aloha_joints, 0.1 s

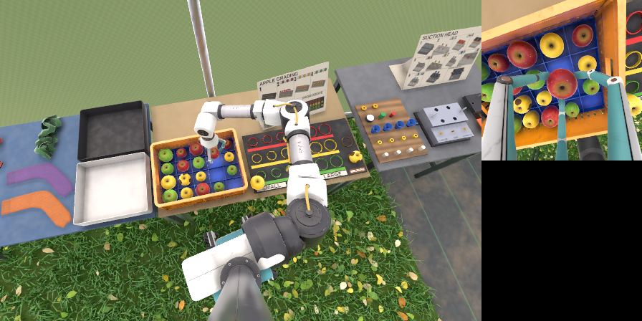R joints 74 30 -98 83 -103 72 22, 520 -76 134, 0 0 -100, -84 -55 0, 57, tips 0 -34 198, 31 18 199, -30 18 199. Torso joints 494. Base. Camera 30 -28 1253, 33 -14 -93, -39 -92 0
[1.291, 0.531, -1.718, 1.443, -1.790, 1.256, 0.390, 0.33, 0.000, -0.034, 0.198, 0.031, 0.018, 0.199, -0.030, 0.018, 0.199, 0.494, 0.000, 0.000, 0.000]

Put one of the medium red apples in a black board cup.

[1.328, 0.598, -1.705, 1.504, -1.766, 1.287, 0.372, 0.24, 0.000, -0.008, 0.191, -0.003, -0.003, 0.188, 0.003, -0.002, 0.187, 0.494, 0.000, 0.000, 0.000]
